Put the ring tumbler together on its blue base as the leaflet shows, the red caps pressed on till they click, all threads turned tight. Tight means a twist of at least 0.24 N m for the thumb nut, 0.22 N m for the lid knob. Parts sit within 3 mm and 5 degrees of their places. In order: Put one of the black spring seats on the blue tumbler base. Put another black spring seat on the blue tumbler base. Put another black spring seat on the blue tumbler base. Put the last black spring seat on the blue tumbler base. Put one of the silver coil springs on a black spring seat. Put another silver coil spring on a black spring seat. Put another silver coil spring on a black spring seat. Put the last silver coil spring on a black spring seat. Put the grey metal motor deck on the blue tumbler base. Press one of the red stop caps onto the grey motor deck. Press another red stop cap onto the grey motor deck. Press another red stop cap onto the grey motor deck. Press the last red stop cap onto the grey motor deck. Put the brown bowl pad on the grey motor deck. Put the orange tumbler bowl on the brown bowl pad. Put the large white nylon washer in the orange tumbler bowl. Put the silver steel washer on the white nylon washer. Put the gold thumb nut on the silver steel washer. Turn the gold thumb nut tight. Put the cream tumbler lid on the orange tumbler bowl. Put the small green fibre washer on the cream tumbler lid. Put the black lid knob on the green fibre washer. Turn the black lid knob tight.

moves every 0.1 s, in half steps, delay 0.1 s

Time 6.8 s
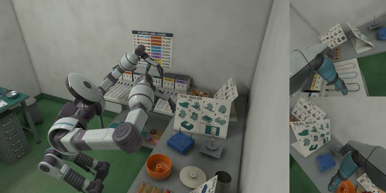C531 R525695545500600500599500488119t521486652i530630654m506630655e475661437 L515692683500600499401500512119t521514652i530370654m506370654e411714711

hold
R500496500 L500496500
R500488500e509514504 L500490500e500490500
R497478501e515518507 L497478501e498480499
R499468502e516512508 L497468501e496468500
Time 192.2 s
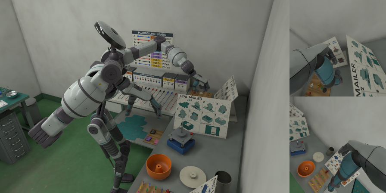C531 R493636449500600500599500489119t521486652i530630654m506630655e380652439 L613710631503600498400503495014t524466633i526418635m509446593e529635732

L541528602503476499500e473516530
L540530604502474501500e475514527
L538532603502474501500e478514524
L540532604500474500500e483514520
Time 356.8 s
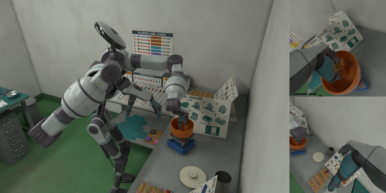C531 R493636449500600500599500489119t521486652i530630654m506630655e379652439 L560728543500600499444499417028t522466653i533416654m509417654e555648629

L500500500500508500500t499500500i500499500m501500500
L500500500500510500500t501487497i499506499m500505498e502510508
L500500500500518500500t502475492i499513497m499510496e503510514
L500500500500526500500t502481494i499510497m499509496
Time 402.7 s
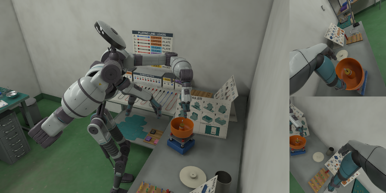C531 R493636449500600500599500489119t521486652i530630654m506630655e379652439 L564698550500600499496501600060t522498653i521389655m509446593e553656689

L540458593500480500500t500490500i500511494e474470585
L543486604500480500500t500490496i501510488e465488592
L545510607502480501500t501489488i502509483e459504593
L546514606502480501500t502489484i503509486e457504589
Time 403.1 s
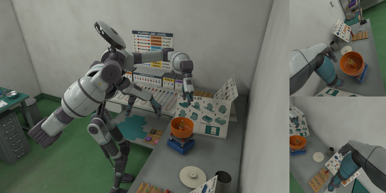C531 R493636450500600500599500489119t521486652i530630654m506630655e379652439 L571693567500600499483501599042t522487651i522403646m509446593e548652702

L546520606502480501500t502493485i502509492e455508585
L545522605500482500500t501494490i501509498e453508581
L545520605500482500500t500492495i500503500e449506576
L543520606500480500500t500490498i500504500e447504571
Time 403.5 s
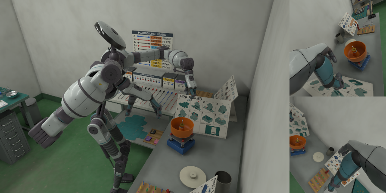C531 R493636449500600500599500489119t521486652i530630654m506630655e379652439 L582697591500600499468501595024t524475634i525414635m509446593e536654724

L543520606503480499500t500497500i501504498m500500498e448504566
L543522606503480499500t500505500i500502500m500500499e448504562
L545520605500480500500t500503500e449502557
L545520605500480500500t500498500m500500501e448500555
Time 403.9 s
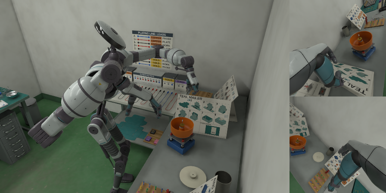C531 R493636449500600500599500489119t521486652i530630654m506630655e379651439 L590701613500600499455501589022t524474633i526416635m509446592e525654737

L545522605500480500500e453502548
L546520606501480498500t500495500e453502544
L546520606502480501500t501494498i501506498m500500498e455502540
L545518605500480500500t500499500i500501500m499500500e456500536
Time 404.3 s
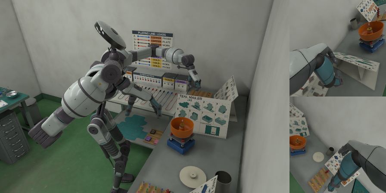C531 R493636450500600500599500489119t521486652i530630654m506630655e379652439 L600705635500600499443501582016t524468633i526417635m509446593e515655746

L545520605500480500500t500498499i500503499m500500499e458500532
L545520605501480498500t500501501i500497501m500500501e462500530
L545520605503480499500e467500526
L545522605503482499500e469502523
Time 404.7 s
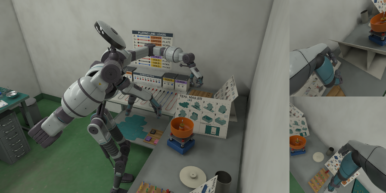C531 R493636450500600500599500489119t521486652i530630654m506630655e379652439 L608710657500600499432500573015t524467633i526417635m509446592e507655752

L546518606501482498500e471498519
L543524606500480500500
L543530604500480500500
L545534600501480498500
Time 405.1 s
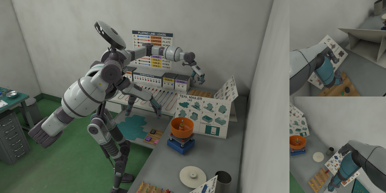C531 R493636449500600500599500489119t521486652i530630654m506630655e379652439 L618714678500600499423500563015t524467633i526417635m509446593e502656756

L543548596501480498500
L538562589501480498500e493512503
L532580575501480498500e497514501
L528590563501480498500e502520497
